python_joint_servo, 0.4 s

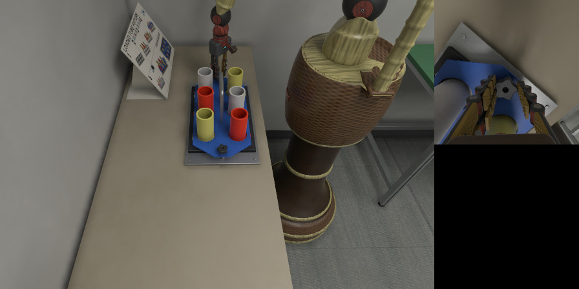R joints 24 25 45 92 1 18 21, 482 -195 79, 0 0 -100, -72 -70 0, 37. Torso joints 417. Base. Camera 507 909 895, -1 -64 -77, -100 1 1
arm.servo_j([0.411, 0.436, 0.783, 1.606, 0.015, 0.313, 0.371])
arm.gripper.move(0.037)
torso.move(0.417)
base.move(0.000, 0.000, 0.000)

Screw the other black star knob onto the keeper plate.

arm.servo_j([0.417, 0.433, 0.776, 1.628, 0.050, 0.291, 1.221])
arm.gripper.move(0.027)
